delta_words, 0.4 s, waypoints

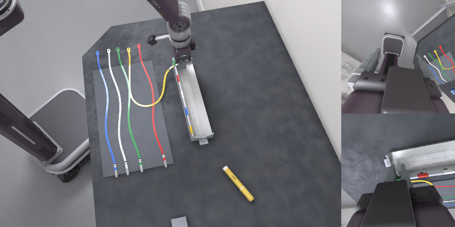R 22 831 593, 4 100 1, 20 0 -98, 17. L -340 632 919, 0 100 0, 74 0 -67, 94. Camera 874, -2 90 43, 100 2 0

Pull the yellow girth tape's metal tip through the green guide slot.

R near 2 tipaway 0 L right 0 tipaway 0
